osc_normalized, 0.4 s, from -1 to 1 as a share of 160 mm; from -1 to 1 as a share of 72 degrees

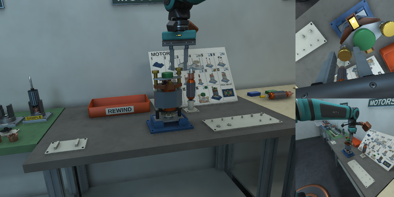R 677 -41 223, 0 1 -100, 62 79 1, 33. Base. Camera 110 379 313, 86 -43 -28, -47 -88 -6

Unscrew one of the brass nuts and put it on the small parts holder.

[0.005, -0.002, 0.004, -0.001, 0.002, -0.669, 0.39, 0.000, 0.000, 0.000]
